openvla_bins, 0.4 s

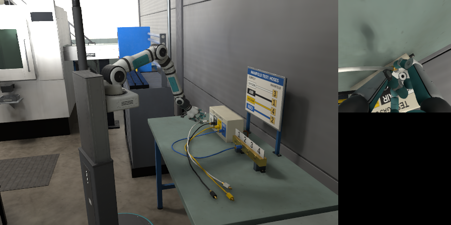R 247 70 2139, 66 66 35, 72 -69 -5, 39, tips 0 28 100, 10 -5 145, 16 21 108, -16 22 108, -12 -2 145. Base. Camera 776, -2 -95 -30

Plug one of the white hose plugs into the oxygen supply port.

131 126 121 128 128 128 62 128 128 128 128 128 128 128 128 128 128 128 128 128 128 128 128 128 128
